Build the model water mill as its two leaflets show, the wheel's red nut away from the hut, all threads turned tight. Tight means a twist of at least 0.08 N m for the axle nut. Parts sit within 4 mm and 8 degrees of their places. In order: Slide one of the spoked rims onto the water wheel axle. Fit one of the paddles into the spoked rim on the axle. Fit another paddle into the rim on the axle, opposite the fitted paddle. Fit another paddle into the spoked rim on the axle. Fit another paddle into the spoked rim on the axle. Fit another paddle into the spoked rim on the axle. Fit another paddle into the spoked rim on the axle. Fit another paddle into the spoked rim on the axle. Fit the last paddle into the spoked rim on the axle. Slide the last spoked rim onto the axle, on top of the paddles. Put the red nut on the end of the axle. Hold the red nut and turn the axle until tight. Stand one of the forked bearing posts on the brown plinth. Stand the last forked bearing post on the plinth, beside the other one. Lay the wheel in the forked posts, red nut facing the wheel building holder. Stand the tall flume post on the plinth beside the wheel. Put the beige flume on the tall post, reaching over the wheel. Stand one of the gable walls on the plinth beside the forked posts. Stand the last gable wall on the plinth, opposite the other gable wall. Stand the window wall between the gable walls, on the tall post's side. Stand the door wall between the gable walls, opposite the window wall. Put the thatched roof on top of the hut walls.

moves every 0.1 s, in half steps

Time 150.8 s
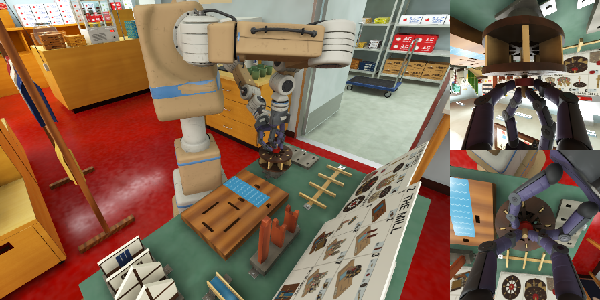C533 R546615433500600500557500582006t500489645i500511646e559522388 L546620434523542412597500526027t500521646i500478646e509557538

R497496501498386499500
R497496501500380500500
R497498501500382500500
R497496501500378500500e500484509
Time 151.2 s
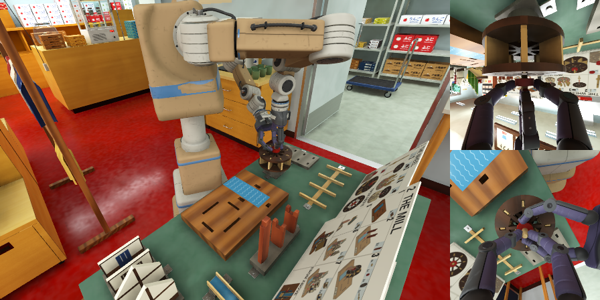C533 R546615433500600500478500598005t500489645i500511646e559519389 L546620434523542412597500526027t500521646i500478646e509557537

R497496501500378500500
R497496501500380500500
R497496501500382500500e500484509
R497496501500378500500
